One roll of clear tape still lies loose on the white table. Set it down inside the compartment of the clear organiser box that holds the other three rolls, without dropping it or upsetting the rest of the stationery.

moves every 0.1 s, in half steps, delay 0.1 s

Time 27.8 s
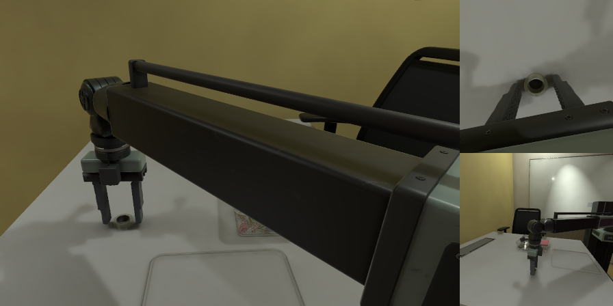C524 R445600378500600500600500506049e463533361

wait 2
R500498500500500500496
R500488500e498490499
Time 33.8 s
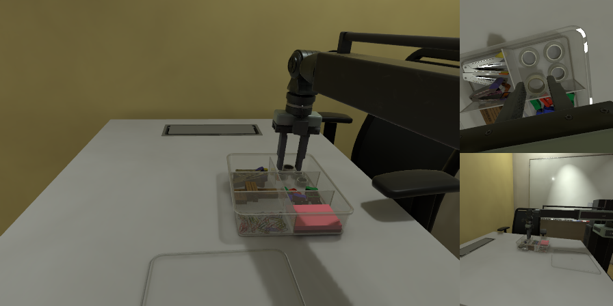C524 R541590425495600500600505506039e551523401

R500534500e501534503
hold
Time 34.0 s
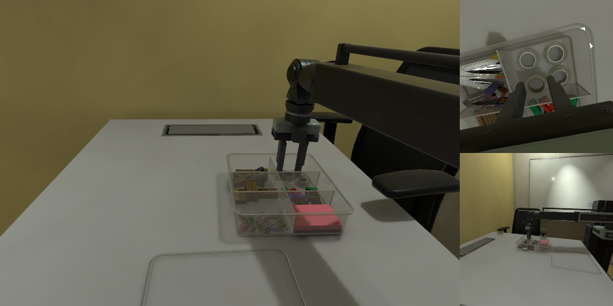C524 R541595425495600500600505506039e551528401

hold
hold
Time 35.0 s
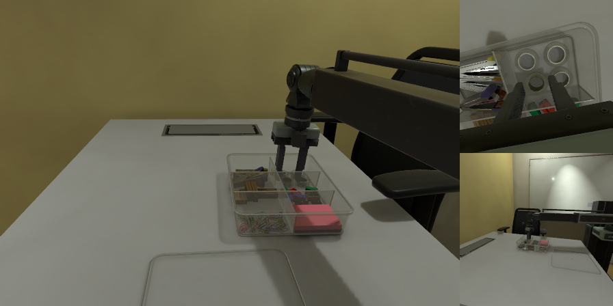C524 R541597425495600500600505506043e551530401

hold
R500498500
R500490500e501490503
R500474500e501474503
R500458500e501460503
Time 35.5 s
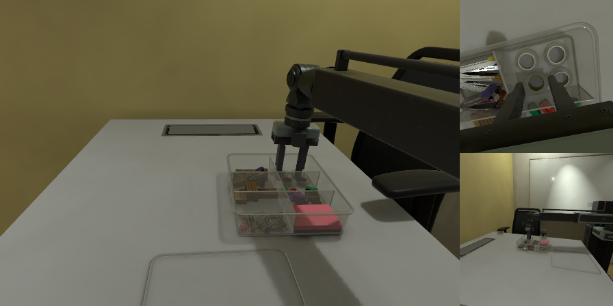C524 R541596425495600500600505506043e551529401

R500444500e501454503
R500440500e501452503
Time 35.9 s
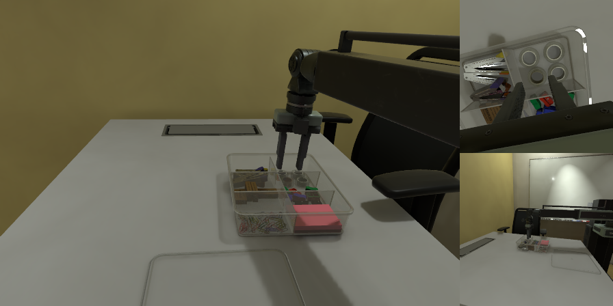C524 R541587425495600500600505506043e551520401

R500442500e499454502
R500444500e499454502
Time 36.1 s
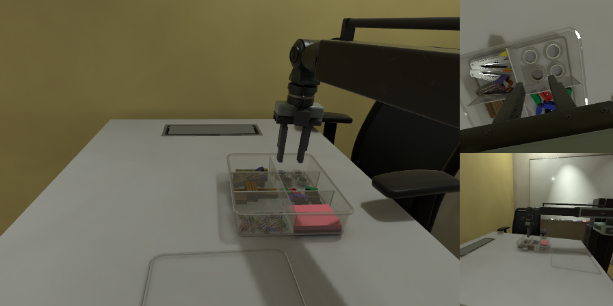C524 R541582425494600500600506506043e551515401

R500452500e499454502
R500468500e499468502
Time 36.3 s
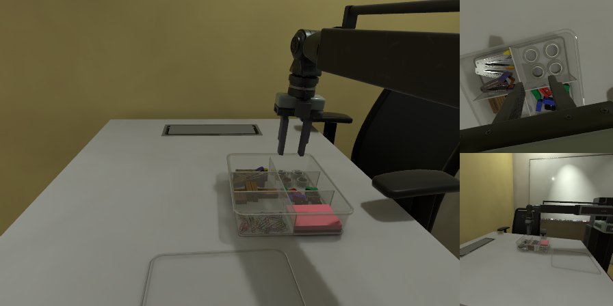C524 R541577425495600500600505506043e551510401

hold
hold
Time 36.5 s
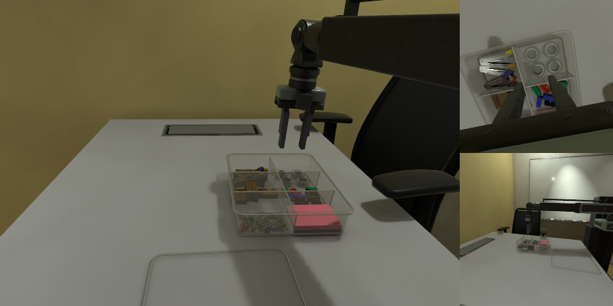C524 R541573425495600500600505506043e551506401

hold
hold
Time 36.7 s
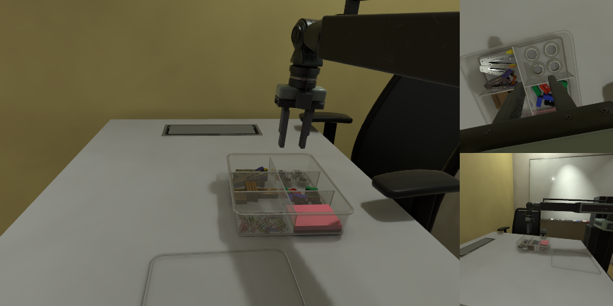C524 R541573425495600500600505506043e551506401

hold
hold
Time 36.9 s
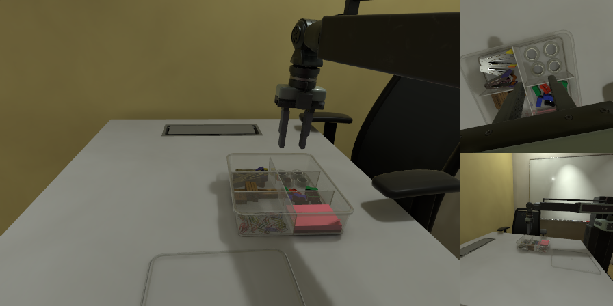C524 R541573425495600500600505506043e551506401

hold
hold
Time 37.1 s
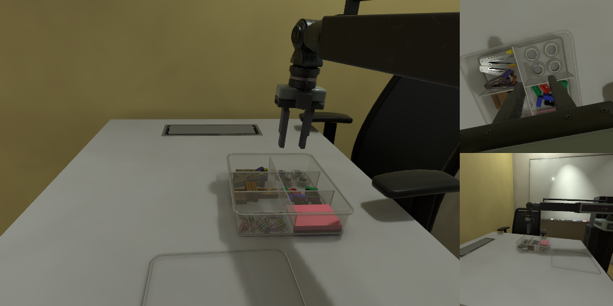C524 R541573425495600500600505506043e551506401

hold
hold
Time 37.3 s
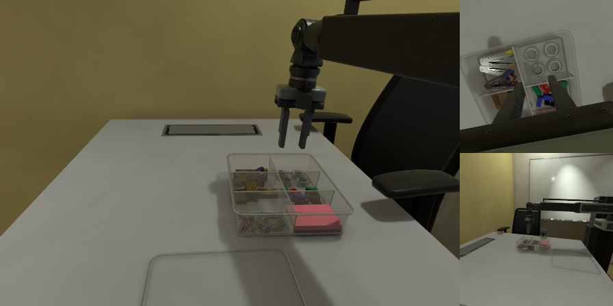C524 R541573425495600500600505506043e551506401

hold
hold
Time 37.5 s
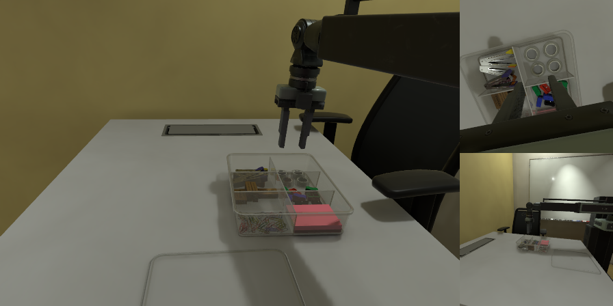C524 R541573425495600500600505506043e551506401

done
